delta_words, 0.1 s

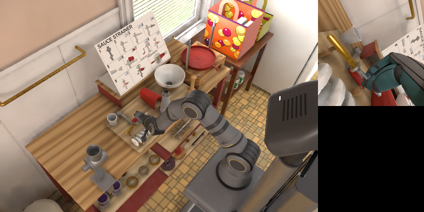R -93 1156 841, -4 88 47, -69 -36 62, 5, tips 12 30 105, 17 47 106, 3 48 104. Base. Camera 1220, 0 78 63, 100 -1 0

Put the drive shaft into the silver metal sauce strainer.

R left 10 up 35 near 30 ccw 1 tipleft 3 close 5t502515495i499490496m500496499 B500500500
